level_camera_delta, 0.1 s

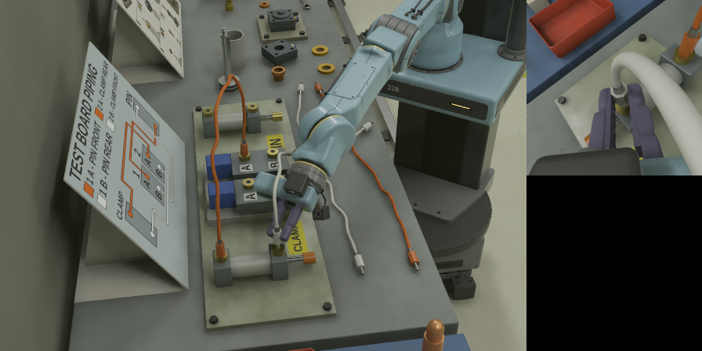R -7 812 853, -42 43 -80, -89 -2 46, 12. Base. Camera 909, -3 63 78, 100 5 0

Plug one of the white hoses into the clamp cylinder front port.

R500511500500500500488 B500500500
